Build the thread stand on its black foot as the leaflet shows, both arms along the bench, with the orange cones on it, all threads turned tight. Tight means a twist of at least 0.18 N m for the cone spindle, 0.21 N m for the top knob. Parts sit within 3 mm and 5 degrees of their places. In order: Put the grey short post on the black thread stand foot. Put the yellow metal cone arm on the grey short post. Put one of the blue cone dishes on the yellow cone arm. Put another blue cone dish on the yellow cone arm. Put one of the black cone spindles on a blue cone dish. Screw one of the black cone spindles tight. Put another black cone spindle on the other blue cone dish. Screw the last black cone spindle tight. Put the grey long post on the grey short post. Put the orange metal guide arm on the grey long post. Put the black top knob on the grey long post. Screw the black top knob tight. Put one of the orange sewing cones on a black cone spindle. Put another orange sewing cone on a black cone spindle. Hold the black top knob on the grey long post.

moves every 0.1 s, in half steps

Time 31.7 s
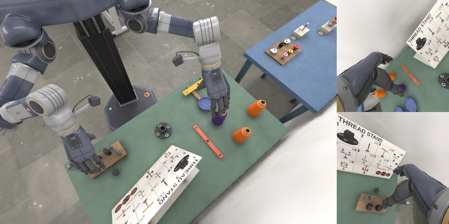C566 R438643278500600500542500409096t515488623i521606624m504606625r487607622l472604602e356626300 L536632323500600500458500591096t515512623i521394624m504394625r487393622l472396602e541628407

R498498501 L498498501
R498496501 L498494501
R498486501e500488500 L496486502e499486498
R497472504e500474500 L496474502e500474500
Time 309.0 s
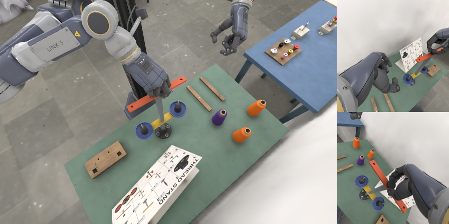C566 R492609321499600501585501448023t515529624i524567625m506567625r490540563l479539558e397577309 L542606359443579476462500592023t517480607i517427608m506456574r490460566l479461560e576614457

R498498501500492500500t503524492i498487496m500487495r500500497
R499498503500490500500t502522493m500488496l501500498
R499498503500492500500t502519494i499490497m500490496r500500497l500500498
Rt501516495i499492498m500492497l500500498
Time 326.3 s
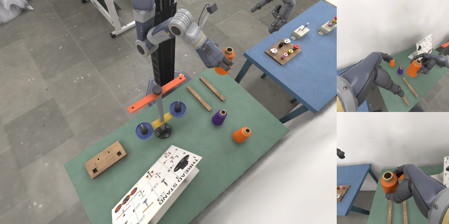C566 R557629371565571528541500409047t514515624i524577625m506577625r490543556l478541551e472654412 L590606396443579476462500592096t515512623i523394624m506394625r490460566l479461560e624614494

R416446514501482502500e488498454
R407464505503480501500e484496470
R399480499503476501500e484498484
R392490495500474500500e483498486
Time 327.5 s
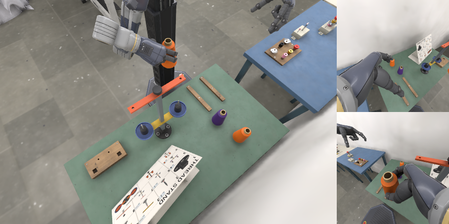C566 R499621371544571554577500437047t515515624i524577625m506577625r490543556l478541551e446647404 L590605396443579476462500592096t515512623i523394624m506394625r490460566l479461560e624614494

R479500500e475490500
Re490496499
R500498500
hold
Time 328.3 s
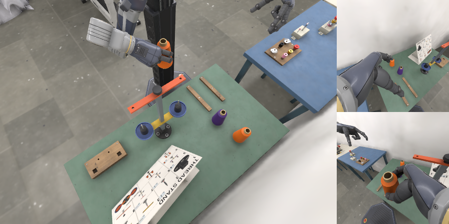C566 R495620370543571556579500439047t515515624i524577625m506577625r490543556l478541551e441645402 L589606395443578476462500592096t515512623i523394624m506394625r490460566l479461560e622614492

B500465500
B500456500
B500448500
B499443499
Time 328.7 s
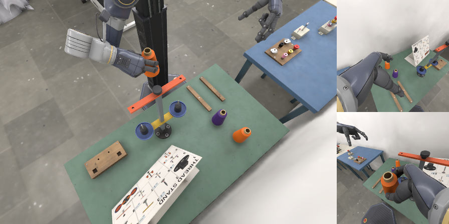C566 R482621359543571556579500439047t515515624i524577625m506577625r490543556l478541551e426645391 L576606385443579476462500592096t515512623i523394624m506394625r490460566l479461560e607614480

B499440499
B500440500
B500441500
B500444500
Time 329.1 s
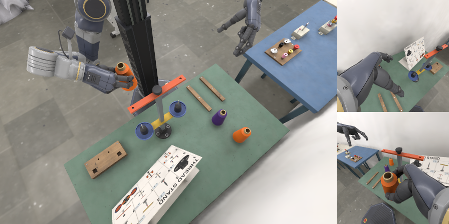C566 R458621341544571556579500438047t515515624i524577625m506577625r490543556l478541551e404645375 L551606366443579476462500592096t515512623i523394624m506394625r490460566l479461560e586614464

B500450500
B500458499
B500467499
B500477500
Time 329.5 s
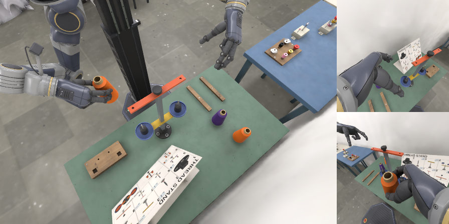C566 R442621328544570556579500438047t515515624i524577625m506577625r490543556l478541551e389645363 L535606354443579477462500593096t515512623i523394624m506394625r490460566l479461560e570614452

B500489500
hold
hold
hold
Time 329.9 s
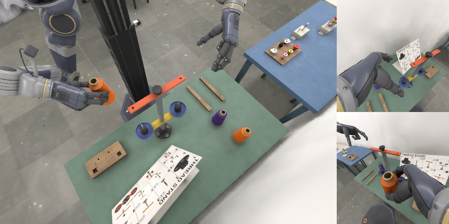C566 R440621328544571556579500438047t515515624i524577625m506577625r490543556l478541551e387645361 L534606353443579476462500593096t515512623i523394624m506394625r490460566l479461560e568614451

hold
R493500499500500500500
hold
hold
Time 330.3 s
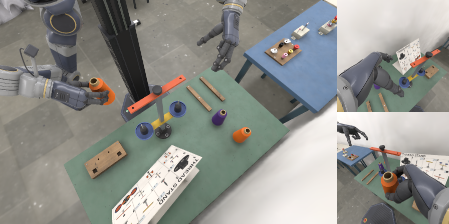C566 R440621327543571556579500438047t515515624i524577625m506577625r490543556l478541551e387645361 L534606353443579476462500593096t515512623i523394624m506394625r490460566l479461560e568614450

hold
L502500504t500497501i500501501m500501500
L504508500498498501500t500489502i500509502m500509500
L511518496498494501500t500489501i500508501m500512500
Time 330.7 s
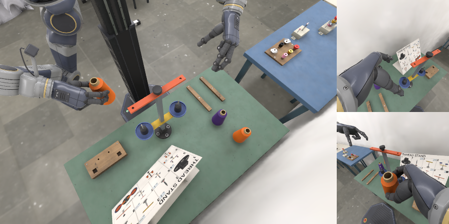C566 R440621328543571556579500438047t515515624i524577625m506577625r490543556l478541551e387645361 L535606353443578476462501592096t515508624i523397625m506397625r490460566l479461560e568615451

L526536493497490504500t500495500i500508500m500505500
L539552488494486506500t500498500m500504500
L549568485492482507500t500491501i500498499m500505500r500500499l500499499
L555578484492478507500t500498500i500497499m500502500r500500501l500499500e444558522
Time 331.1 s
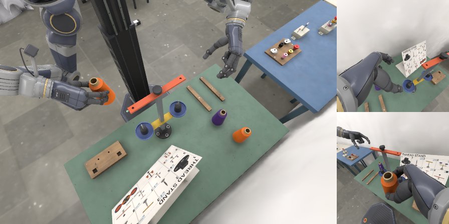C566 R440621328543571556579500438047t515515624i524577625m506577625r490543556l478541551e387645361 L543618349443575467452502588079t515500625i523405626m506406625r490460566l479461560e559625454

L558580482492476507500t500495500i500503500m500502500r501500500e443552517
L558580482492476507500t501486500i500511500m500507499r500500498l500500498e442550507
L557582480492478507500t500503500i500501500m500499500r499500500l500501500e444546501
L557582480492478507500r500500501e450540496
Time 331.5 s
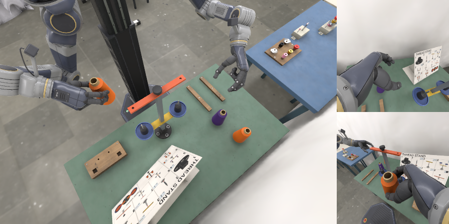C566 R440621328543571556579500438047t515515624i524577625m506577625r490543556l478541551e387645361 L554634344445570454439503579064t515490625i523411626m506411625r490460565l478461559e547636456

L558580482492476507500e454534491
L558580482492476507500t500504499l501500500e461530487
L557580480492476507500e468524483
L557582480492476507500e475518479
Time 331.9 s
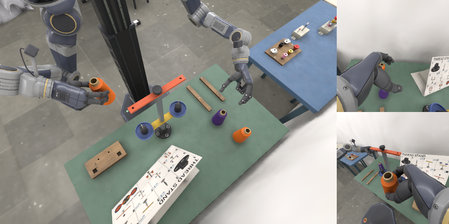C566 R440621328543571556579500438047t515515624i524577625m506577625r490543556l478541551e387645361 L570654338451563440425504566079t515500624i523406626m506406625r490460566l479461559e538643453

L557580480491478505500e483514477
L557580480490478508500e493510474
L557580480490476508500e502506471
L557580480492476507500
